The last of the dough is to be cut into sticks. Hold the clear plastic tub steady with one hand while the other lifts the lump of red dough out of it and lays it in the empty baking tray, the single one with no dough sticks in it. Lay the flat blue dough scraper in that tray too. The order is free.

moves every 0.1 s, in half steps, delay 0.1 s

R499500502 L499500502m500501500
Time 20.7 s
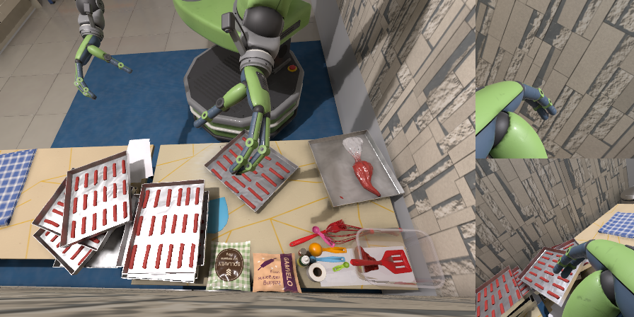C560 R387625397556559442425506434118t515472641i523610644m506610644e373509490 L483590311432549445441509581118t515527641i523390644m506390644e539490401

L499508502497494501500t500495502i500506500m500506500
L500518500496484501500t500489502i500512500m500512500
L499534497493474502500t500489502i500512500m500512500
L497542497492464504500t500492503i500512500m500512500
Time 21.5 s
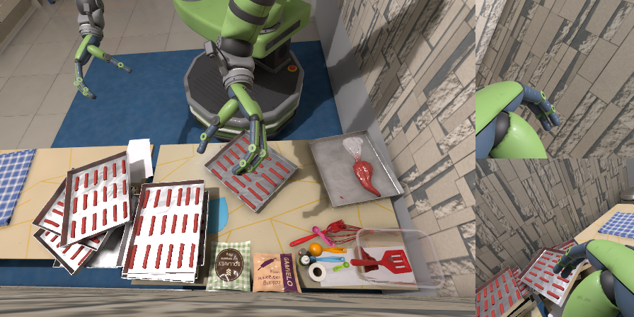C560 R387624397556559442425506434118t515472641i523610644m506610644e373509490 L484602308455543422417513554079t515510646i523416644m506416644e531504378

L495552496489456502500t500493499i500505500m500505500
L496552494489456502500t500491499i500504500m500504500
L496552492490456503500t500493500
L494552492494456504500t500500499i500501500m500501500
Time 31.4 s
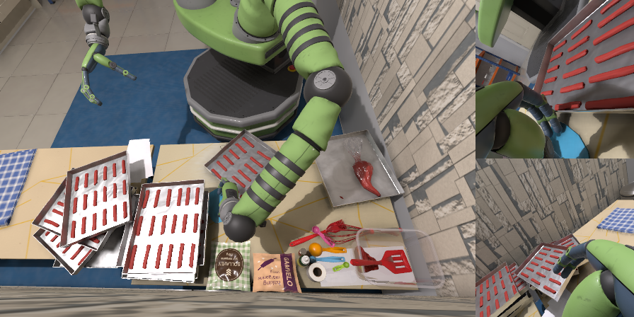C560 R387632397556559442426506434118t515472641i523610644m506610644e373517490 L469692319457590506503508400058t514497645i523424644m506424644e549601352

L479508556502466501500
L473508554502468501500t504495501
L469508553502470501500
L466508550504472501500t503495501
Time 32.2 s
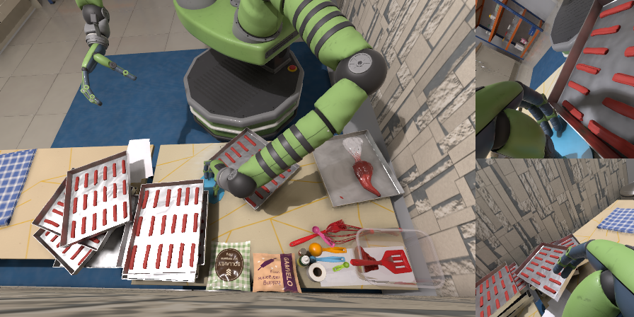C560 R387632397556559442425506434118t515472641i523610644m506610644e373517490 L458692336458590490538507408058t516496646i523422644m506424644e560597356

L451510532501506503500i500501500
L450510529501516503500
L448510529502526501500t500496500i500502499
L449508531503534499500
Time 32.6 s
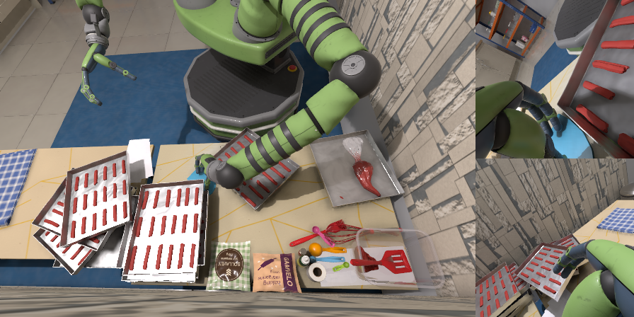C560 R387632397556559442425506434118t515472641i523610644m506610644e373517490 L450692341456590492534507406056t516494646i523422644m506424644e553598353

L452508534503540497500i500502499
L455508538504542495500i500501500
L460508537503542492500t502500500
L466508537501542490500t502501500
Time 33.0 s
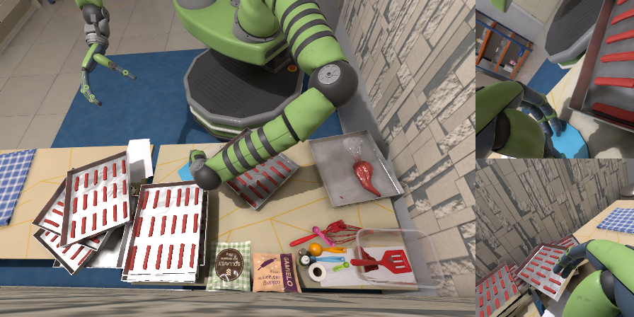C560 R387632397556559442425506434118t515472641i523610644m506610644e374517490 L441692347458591503510508401053t515492646i523424643m506424644e539599349

L473508537501544490500i500499500
L476508538501542492500t502501500
L482508540501542492500
L490508543499542491500t502500500
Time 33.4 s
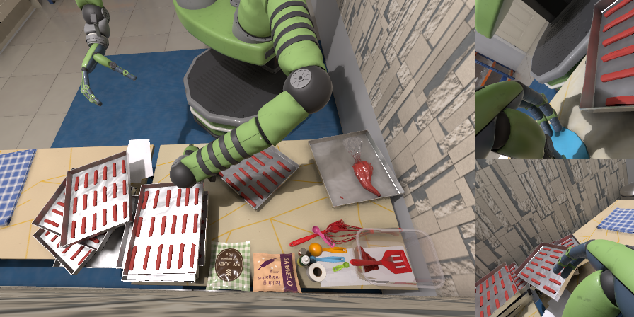C560 R387632397556559442425506434118t515472641i523610644m506610644e374517490 L437692354465593512484507402056t515495646i523423643m506424644e526598347

L495506547499542489500
L498504556505532487500
L498502563512522483500e453510501
L500502561513512486500
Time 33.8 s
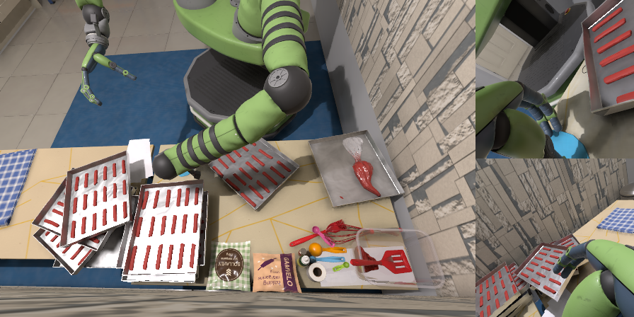C560 R387632397556559442425506434118t515472641i523610644m506610644e374517490 L436692363475595519462509408057t515496645i523423643m506424644e517596346

L500502555510506489500
L500502549509502492500
L500504544
L500504530t501498500
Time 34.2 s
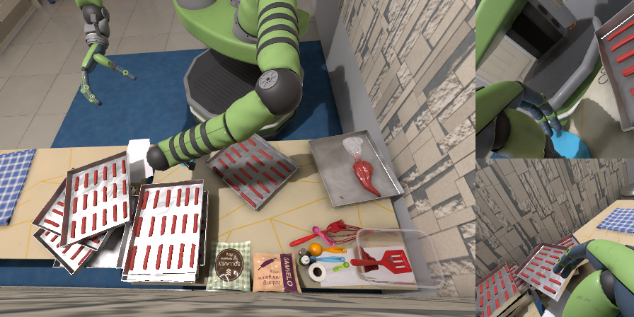C560 R387632397556559442425506434118t515472641i523610644m506610644e374517490 L436691373481595525459516410057t516496646i523423643m506424644e514598347

hold
L502506505503500499500
L501506503t500499500
hold
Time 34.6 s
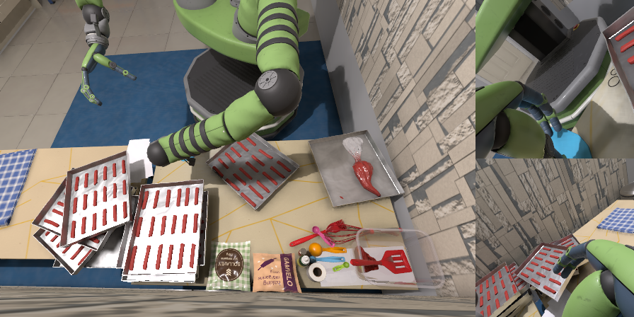C560 R387632397556559442425506434118t515472641i523610644m506610644e374517490 L436691376482595526459517410055t516494646i523423643m506424644e514598347

L501502503t500496500i500502500m500503500
L500486500t500491501i500508500m500508500
L500470500498500499500t500488501i500512500m500512500
L499466508487496502500t500495500i500511500m500511500
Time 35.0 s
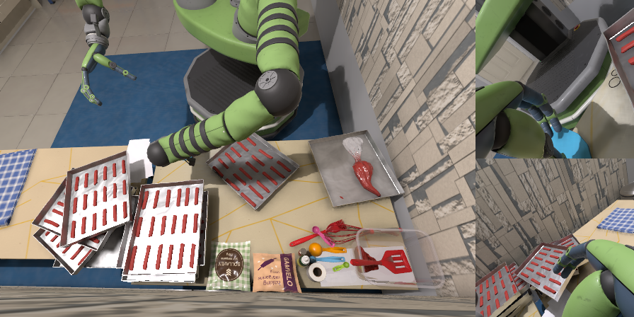C560 R387632397556559442425506434118t515472641i523610644m506610644e374517490 L436689376482595527460518410044t515488646i523428644m506429644e515596346

L500474525473494504500t500496500i500504500m500505500
L500488538464492507500t499500500m501500500
L498496544459492507500t500491501i499504499m500502499e503434499
L498500544458492507500t500498500i500502500m500501500e489436501
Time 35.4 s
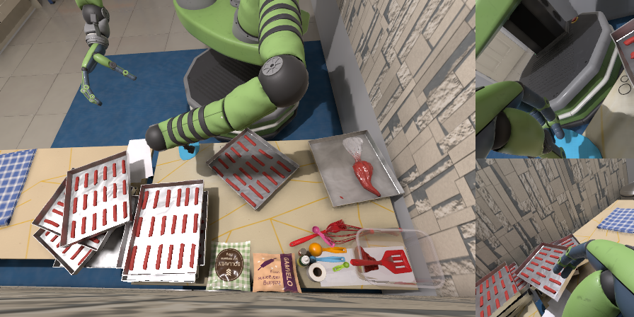C560 R387632397556559442426506434118t515472641i523610644m506610644e374517491 L436685379479597509463500407032t515483647i523435644m506436644e517584346

L498502544458492505500t500495500i500503499m500502499e472430503
L498502544459492507500t501487500i499507498m500505499
L498504544459492507500t500501500i500500501m500500501
L497504546459492507500m500499501
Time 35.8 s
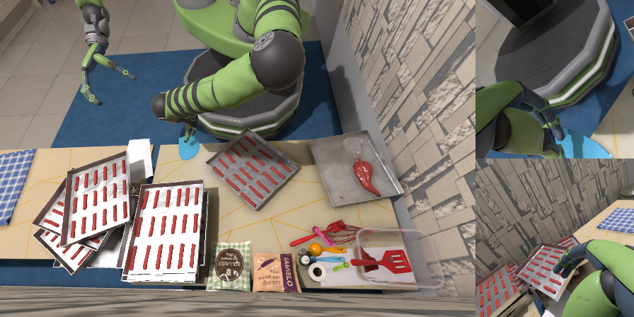C560 R387632397556559442426506434118t515472641i523610644m506610644e374517490 L435686386475595481468473409016t515472647i522441642m506440643e509571347

L497504546458492505500e410444522
L499504546458492505500m500499500e413468521
L498506544458492507500e415498520
L497510539459492507500
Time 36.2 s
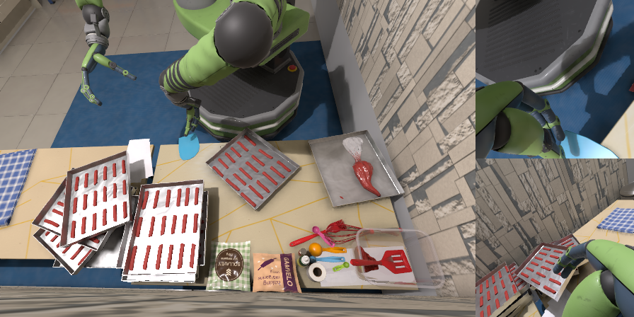C560 R387632397556559442426506434118t515472641i523610644m506610644e374517490 L435686393473585455474448418027t515480647i523438644m506438644e492565351

L497514535459492507500
L498520525458492507500
L499526516457492509500
L499530510457492509500
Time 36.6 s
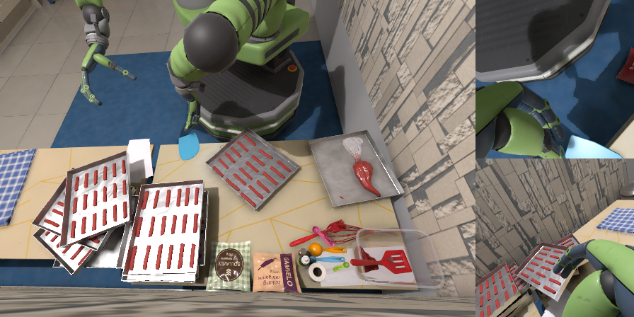C560 R387632397556559442425506434118t515472641i523610644m506610644e374517490 L434688397472569433480427434027t515480647i523438644m506438644e476574355

L500534506457490509500
L499536504458490507500
L499536502460492505500e437584542
L500530494469494504500e470576526
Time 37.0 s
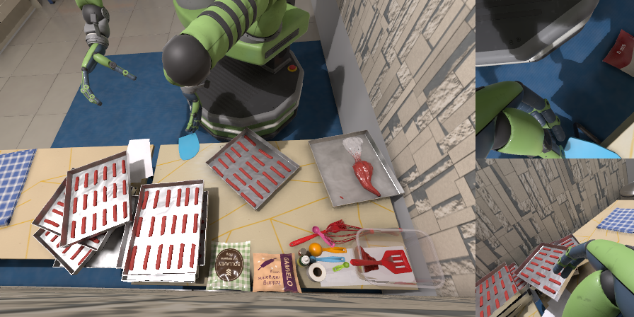C560 R387632397556559442425506434118t515472641i523610644m506610644e374517490 L434693397474543414489410458027t515480647i523438644m506438644e461589363

L503524486480496504500e497556508
L503514486489498502500e507528498
L500506494496500501500
hold
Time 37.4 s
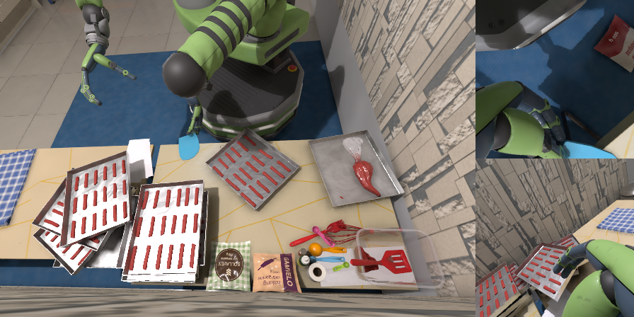C560 R387632397556559442425506434118t515472641i523610644m506610644e374517490 L434695395475534410491406467027t515480647i523438644m506438644e461597364

hold
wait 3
L502504501
hold
hold
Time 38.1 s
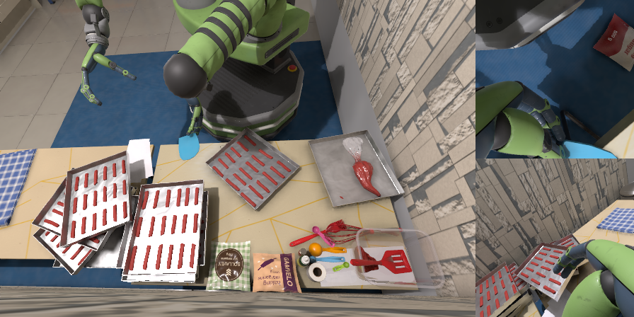C560 R387632397556559442425506434118t515472641i523610644m506610644e373517490 L434696395475535410490406467027t515480647i523438644m506438644e461597364

hold
L501502485e525504483
L501502471e545510473
L502500463e548502470
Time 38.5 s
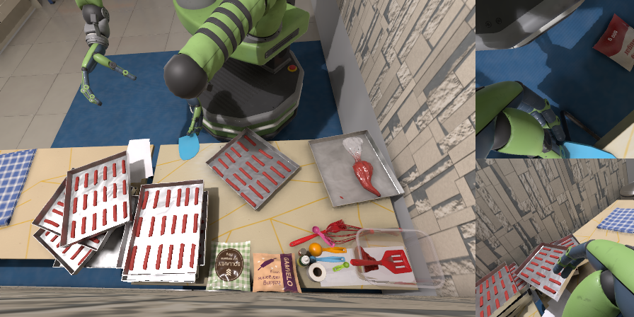C560 R387632397556559442425506434118t515472641i523610644m506610644e374517490 L434696393475535410490406467027t515480647i523438644m506438644e465598362

L503500465500502500500
L501502477
hold
hold
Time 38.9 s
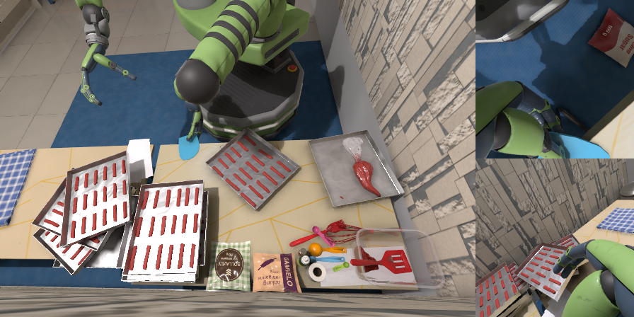C560 R387632397556559442425506434118t515472641i523610644m506610644e374517491 L434696387474535410490406467027t515480647i523438644m506438644e469597359

hold
Lt500498500i500503500m500503500
Lt500496500i500506500m500505500
Lm500505500
Lt500496500i500506500m500505500
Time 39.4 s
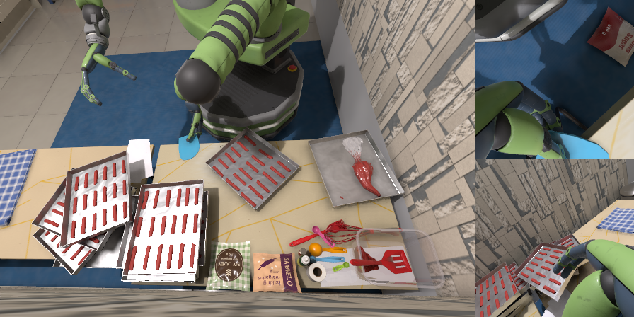C560 R387632397556559442425506434118t515472641i523610644m506610644e374517490 L434696387474535410490406467019t515477647i523443644m506442644e469597359

Lt500496500i500506500m500505500
Li500506500m500505500
Lt500497500i500506500m500505500
Lt500497500i500506500m500505500
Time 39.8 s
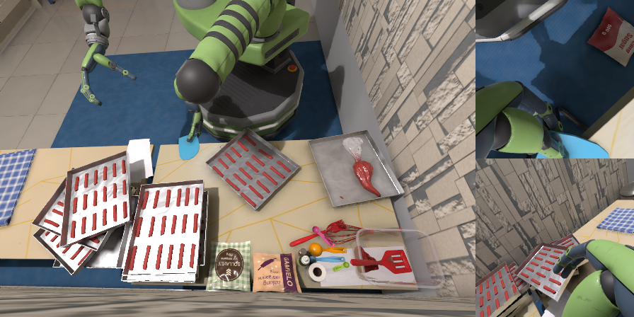C560 R387632397556559442425506434118t515472641i523610644m506610644e374517490 L434696387474535410490406467009t515473647i523450644m506448644e469597359

Li500506500m500505500
Lt500497499m500505500
Lt500501500i500502499m500501500
Lt500494500i499504498m500501499
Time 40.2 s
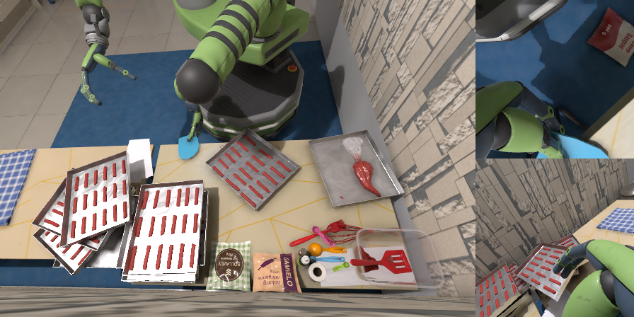C560 R387632397556559442425506434118t515472641i523610644m506610644e374517490 L434696387474535410490406467003t515472646i523454645m506453644e469597359

Lt501487500i498508496m500502498
Lt501482499i497510495m499505497
Lt501484499
Lt501484498i497511495m500506497
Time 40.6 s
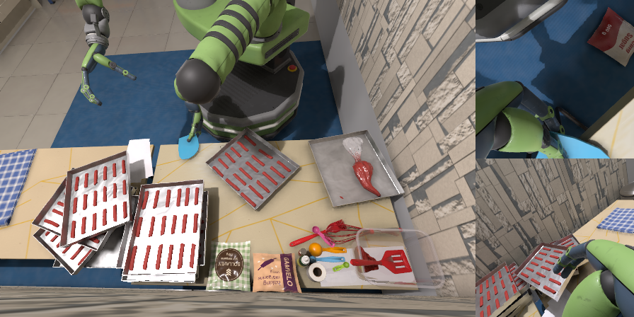C560 R387632397556559442425506434118t515472641i523610644m506610644e374517490 L434696387474535410490406467001t514470647i523455644m506453644e469597359

Lm500506497
Lt502484499
hold
hold
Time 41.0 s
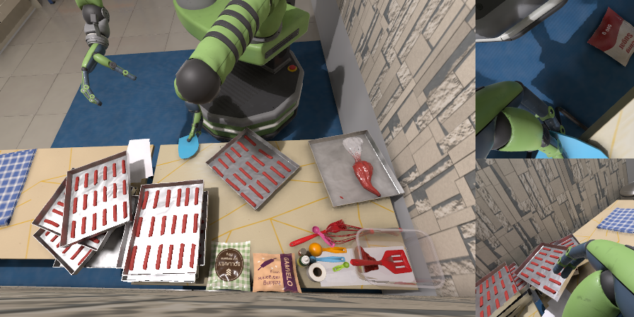C560 R387632397556559442425506434118t515472641i523610644m506610644e374517490 L434696387474535410490406467000t514470647i524456644m506453643e469597359

hold
hold
L500480500502494501500
L500456500504488501500
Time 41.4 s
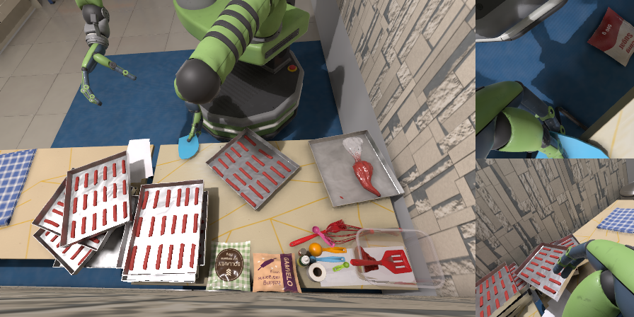C560 R387632397556559442425506434118t515472641i523610644m506610644e374517490 L434695387475535410491406466000t514470647i524456644m506453644e469597359

L501426496507478504500
L506412489511472506500
L524414472513466506500
L545426456515462507500
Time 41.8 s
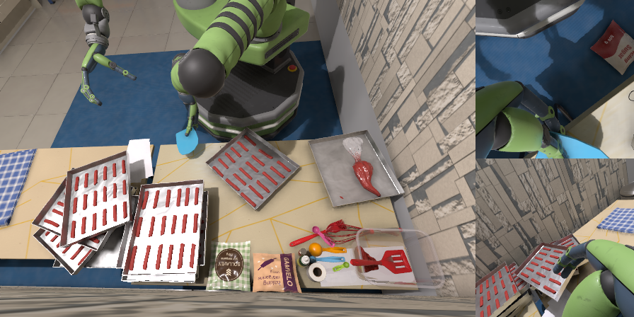C560 R387632397556559442426506434118t515472641i523610644m506610644e374517490 L437680385489541409500409459000t514470647i524456644m506453644e476586355

L565440440515460507500
L576450431515460507500
L584456427515460507500e643436477
L588460427515460507500e653436486
